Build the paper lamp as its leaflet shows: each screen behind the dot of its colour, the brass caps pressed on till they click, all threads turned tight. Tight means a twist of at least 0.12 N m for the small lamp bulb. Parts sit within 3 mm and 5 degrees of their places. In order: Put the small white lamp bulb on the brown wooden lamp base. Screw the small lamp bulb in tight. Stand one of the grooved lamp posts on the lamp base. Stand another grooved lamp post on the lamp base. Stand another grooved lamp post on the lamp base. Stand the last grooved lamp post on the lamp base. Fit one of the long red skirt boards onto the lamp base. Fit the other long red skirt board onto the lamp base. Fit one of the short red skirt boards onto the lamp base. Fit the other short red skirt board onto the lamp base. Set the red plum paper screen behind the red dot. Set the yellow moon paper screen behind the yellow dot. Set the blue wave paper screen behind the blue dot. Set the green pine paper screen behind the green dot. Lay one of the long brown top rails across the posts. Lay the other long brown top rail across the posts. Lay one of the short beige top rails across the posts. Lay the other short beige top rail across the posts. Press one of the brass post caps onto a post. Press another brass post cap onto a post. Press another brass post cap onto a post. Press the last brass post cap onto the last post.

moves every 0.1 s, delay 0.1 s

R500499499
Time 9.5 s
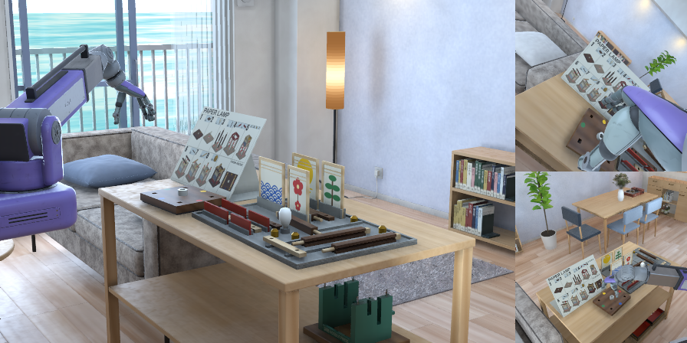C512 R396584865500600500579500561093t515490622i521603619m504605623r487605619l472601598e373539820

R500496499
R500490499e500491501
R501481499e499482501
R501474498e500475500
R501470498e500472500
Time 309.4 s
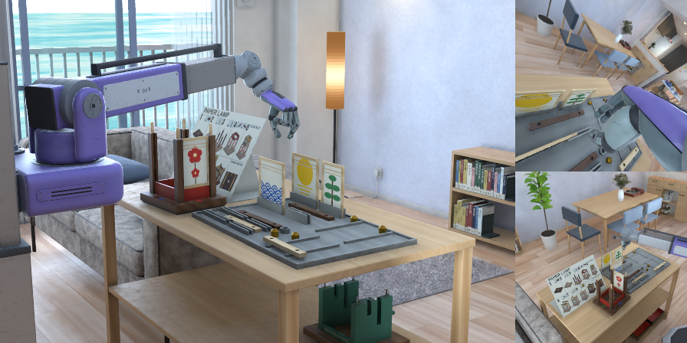C512 R517588811500600500596500471020t515530622i524565623m506565623r491531578l482532570e475539794

R514506523501479500500
R513506523500479499500
R513506524501479499500
R513506524501479500500
R514506523501479500500
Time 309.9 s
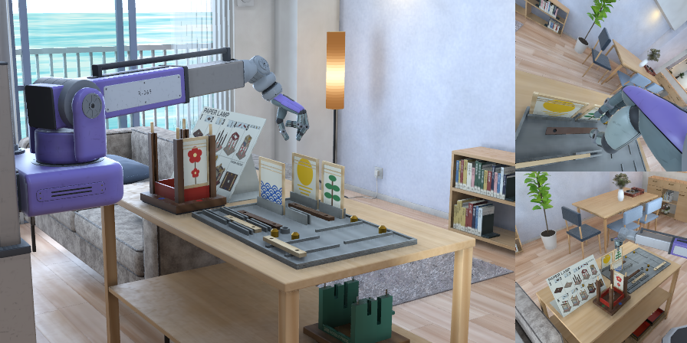C512 R524592823500600500600500506020t515530622i524565623m506565623r491531578l482532570e481543797

R514506523501479500500
R514506523501479500500
R513507522501480500500
R512508521501482500500
R510510518501484500500
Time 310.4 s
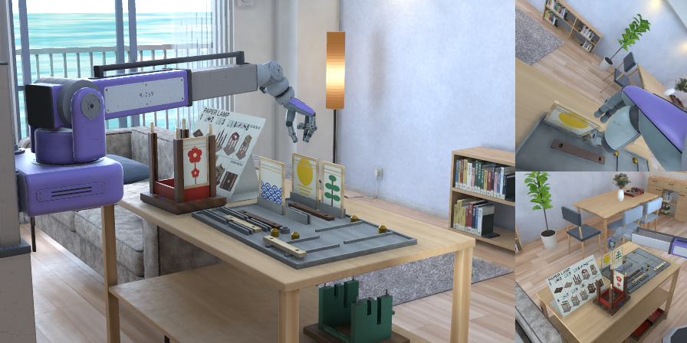C512 R531596835500600499591500540020t515530622i524565623m506565623r491531578l482532570e491546801

R508513513501487500500
R506515508501491500500
R503511503
hold
hold
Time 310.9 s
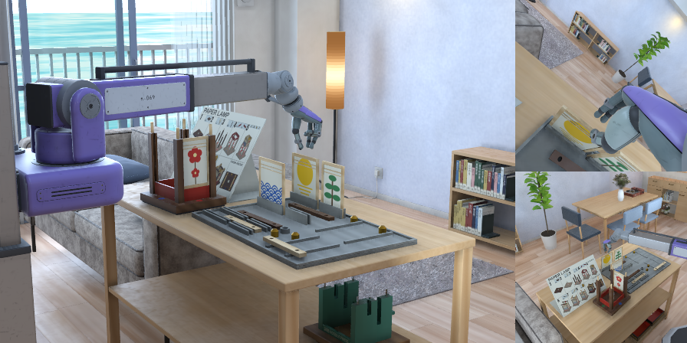C512 R534602842500600500582500557020t515530622i524565623m506565623r491531578l482532570e497551804

R499498499500499500500
R500499499
R500499499
hold
hold
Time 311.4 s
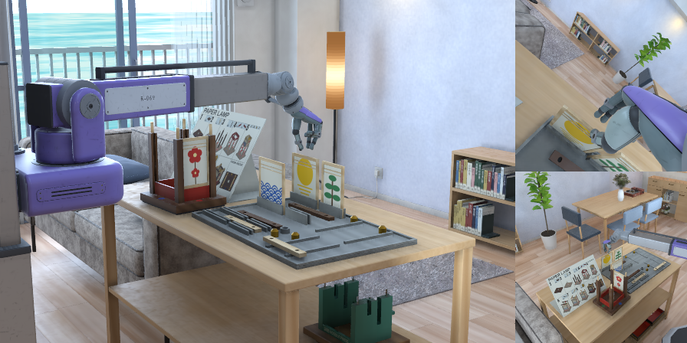C512 R534602842500600500582500558020t515530622i524565623m506565623r491531578l482532570e497552804

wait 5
R500498498
hold
hold
R499507499
R499516499
R499521499
R499519499
R499512499
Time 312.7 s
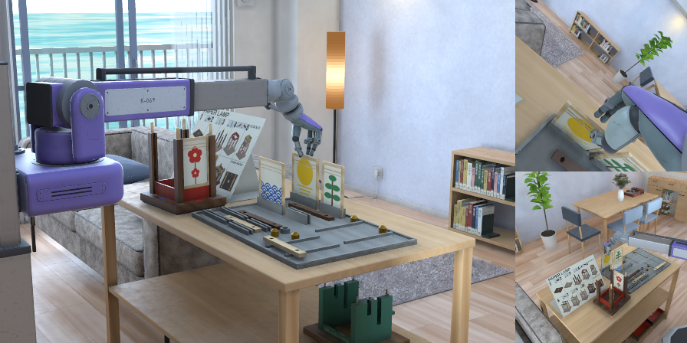C512 R534609842500600500582500558020t515530622i524565623m506565623r491531578l482532570e497556804

R500504498
hold
Rt500502500i500498500m500497500
Rt500506500i500495500m500494500
Ri500495499
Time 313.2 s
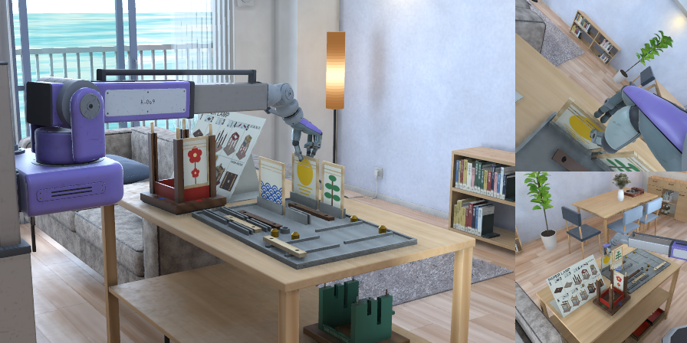C512 R534611842500600500582500558018t515531622i524564623m506563623r491531578l482532570e497559804

Rt500505500i500495499m500494500
Rt500504500m500494500
Rt500504500i500499500m500494500
Rt500505500m500495500
Rt500500499m500499499
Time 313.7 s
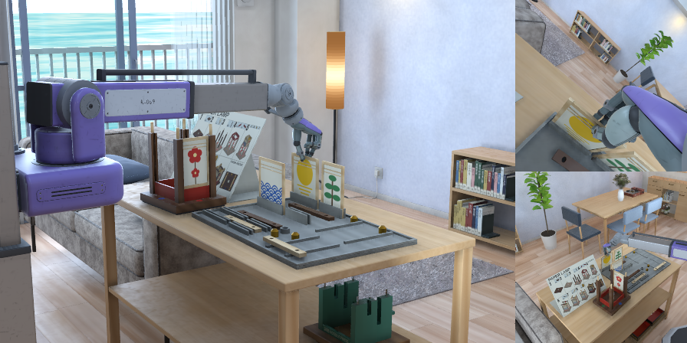C512 R534611842500600500582500558005t515537623i524559622m506555624r491531578l482532570e497559804

Rt500500499i500496499
hold
Ri500496499
Ri500499500
Rt501506498m500497499l501500500
Rt501511496i499497499m500495498r500499497l501500497
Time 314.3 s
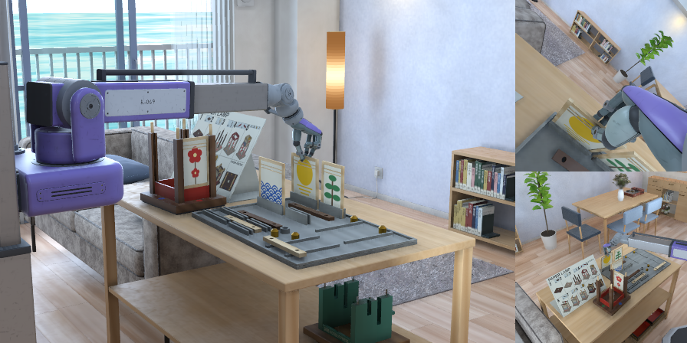C512 R534611842500600500582500558004t515536622i524556621m506555623r491531578l482532570e497559804

Rt502513495i499495498m499494497r500499496l502499496
Rm499494497r500499496
Rr500499496l502500496
Rt501511496m500494497r500499496l502500496
Rr500499496l501499496
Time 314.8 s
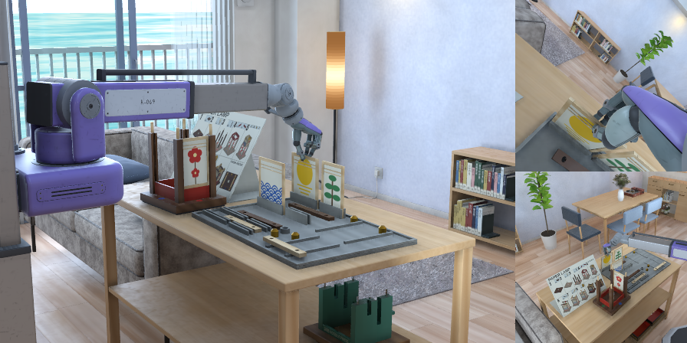C512 R534611842500600500582500558002t515538621i524556621m506554623r491530574l483531566e497559804

Rr500499496l501499496
R499493499t501510497i499496499r500499496l500500497
R498482499t501509497m499495498r500499496l500500497
R495473500r500499496
R492468500501500499500t501508497m500496498r500500496l500501498
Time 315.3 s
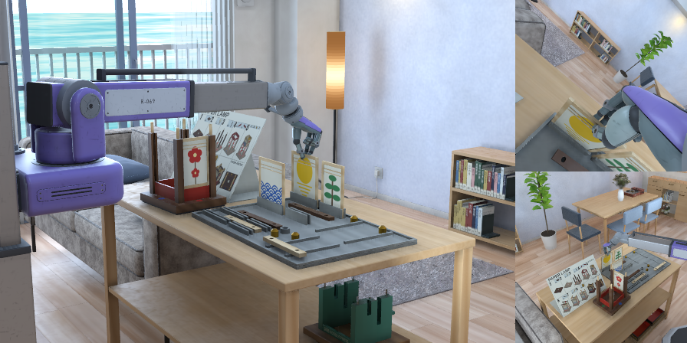C512 R534609842500600500582500558002t515538622i524556621m506554623r492528569l483530559e497557804

R485467501i499497499
R477465502500499499500
R468463504500499498500t500507497r500501498l501500501
R463461505501499498500
R461460505501499498500
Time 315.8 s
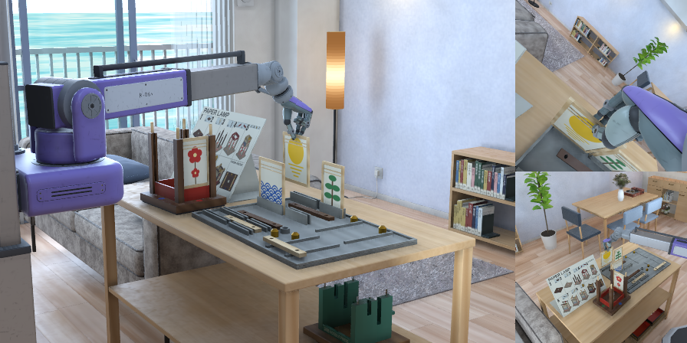C512 R525592844502600500581498558002t515538622i524556621m507555623r492528566l483531557e488543804

R460459506501498498500r500501498
R458459506501498498500t501507498l500500502
R457460506501498498500
R457461506501499498500
R455463506501499498500
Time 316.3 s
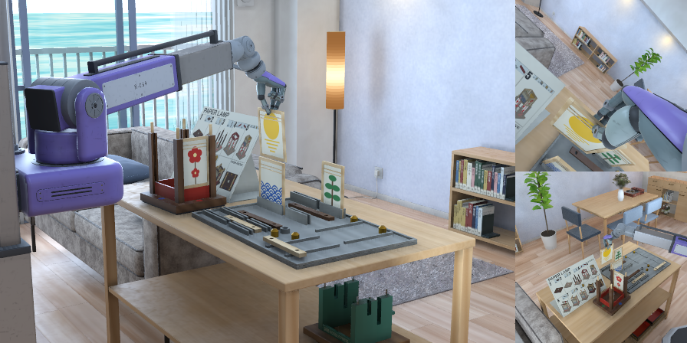C512 R505573847506600502580494560002t515538622i523556621m507554623r492529565l483531558e469528804

R453466507501498498500
R450468507501498498500
R450471507501498498500
R449471507501498498500
R449472508501498498500
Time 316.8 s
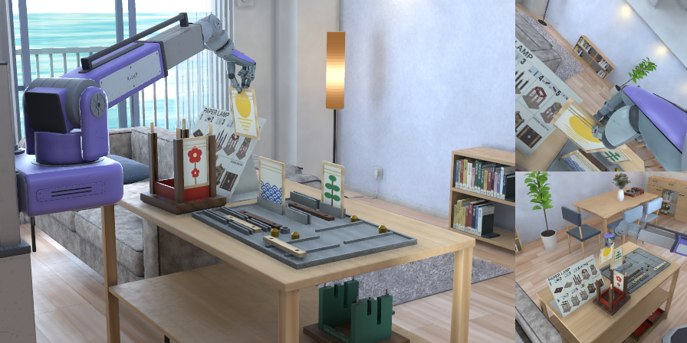C512 R482557851510599504578490562002t515538622i523556621m507554623r492529565l483531558e448516806

R449473507501498498500
R449473507502498497500
R450474507502498497500
R453479507501498498500
R456485506501498499500
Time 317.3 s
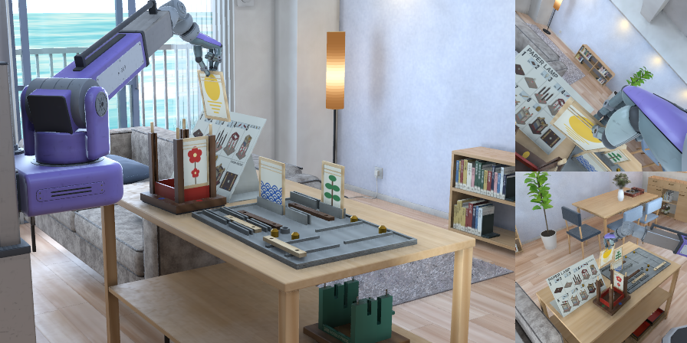C512 R457544855515599507575484564002t515538622i523556621m507554623r492529565l483531558e425506807

R464494505501499499500
R474504503501499499500
R485508501
R493505500
hold
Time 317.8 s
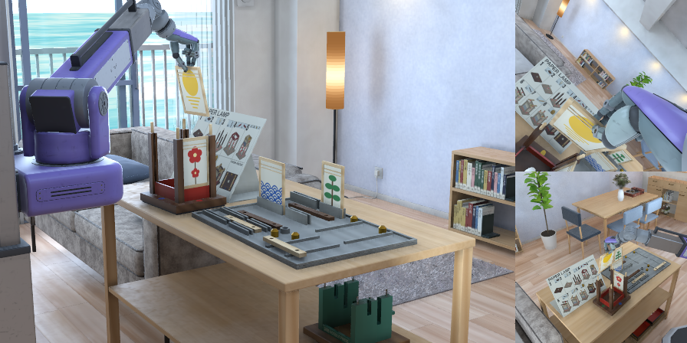C512 R441543857517598509573481565002t515538622i523556621m507554623r492529565l483531558e411506808

hold
hold
hold
hold
R501500499
hold
